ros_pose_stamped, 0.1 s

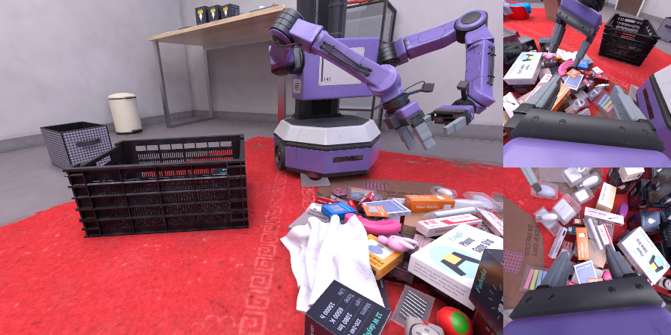R 584 26 263, 31 45 -84, 95 -16 26, 66. L 492 144 284, 19 -91 -36, -98 -17 -7, 94. Camera 1198 -544 461, -93 12 -34, 14 99 -4
right_pose: {position: {x: 0.5839, y: 0.0265, z: 0.2628}, orientation: {x: -0.709, y: -0.645, z: -0.276, w: 0.067}}
right_gripper: {position: 0.0660}
left_pose: {position: {x: 0.4918, y: 0.1435, z: 0.2844}, orientation: {x: 0.620, y: -0.546, z: 0.450, w: 0.341}}
left_gripper: {position: 0.0940}

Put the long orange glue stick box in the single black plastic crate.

right_pose: {position: {x: 0.5998, y: 0.0349, z: 0.2624}, orientation: {x: -0.735, y: -0.611, z: -0.259, w: 0.138}}
left_pose: {position: {x: 0.4918, y: 0.1434, z: 0.2843}, orientation: {x: 0.619, y: -0.545, z: 0.450, w: 0.341}}
